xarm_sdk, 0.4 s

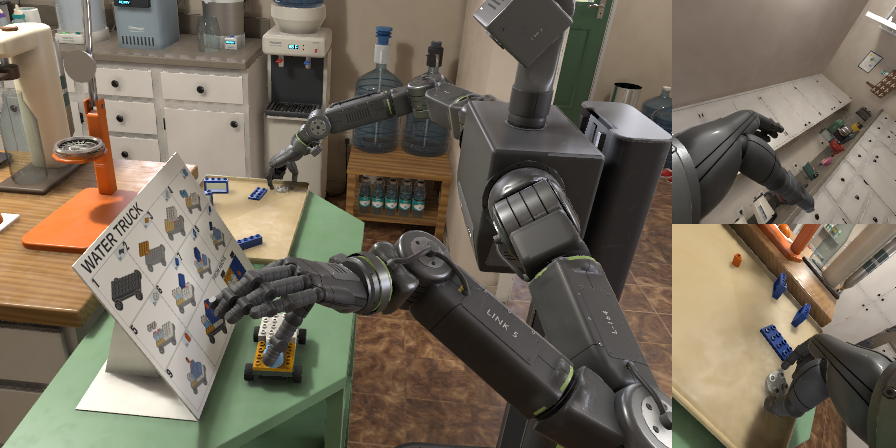R 530 -504 19, 0 0 -100, 100 10 0, 27, tips 12 12 104, 13 66 105, 5 37 62, -8 34 55, -18 33 50. L 420 517 338, 66 56 -50, -38 -32 -87, 81, tips 13 10 103, 18 -89 104, 3 -90 105, -11 -90 102, -24 -88 86. Base. Camera 328 950 690, 3 -88 -47, -100 -6 4
right.set_servo_cartesian([529.9, -503.6, 19.5, 179.7, -0.1, 95.5])
right.set_gripper_position(285)
right.move_thumb(12.3, 11.8, 104.2)
right.move_index(12.7, 66.3, 105.2)
right.move_middle(5.3, 36.6, 62.3)
right.move_ring(-8.1, 33.5, 55.1)
right.move_little(-18.1, 33.0, 49.9)
left.set_servo_cartesian([420.1, 517.2, 338.0, -120.0, -0.1, -49.8])
left.set_gripper_position(850)
left.move_thumb(12.7, 10.3, 103.3)
left.move_index(17.7, -89.0, 104.3)
left.move_middle(3.3, -89.5, 105.2)
left.move_ring(-10.5, -90.1, 102.1)
left.move_little(-23.7, -87.9, 85.7)
base.move(0.0, 0.0, 0.0)

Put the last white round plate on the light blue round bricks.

right.set_servo_cartesian([530.3, -503.9, 15.3, 179.7, 0.0, 95.5])
right.set_gripper_position(229)
right.move_thumb(12.3, 17.8, 104.2)
right.move_index(12.7, 60.9, 105.2)
right.move_middle(5.3, 36.6, 61.7)
right.move_ring(-8.1, 33.6, 54.9)
right.move_little(-18.0, 33.1, 49.5)
left.set_servo_cartesian([419.9, 517.1, 338.0, -120.0, -0.1, -49.8])
left.move_thumb(12.6, 10.3, 103.3)
left.move_index(17.8, -89.0, 104.3)
left.move_middle(3.3, -89.5, 105.3)
left.move_ring(-10.6, -90.1, 102.1)
base.move(0.1, 0.2, 0.0)
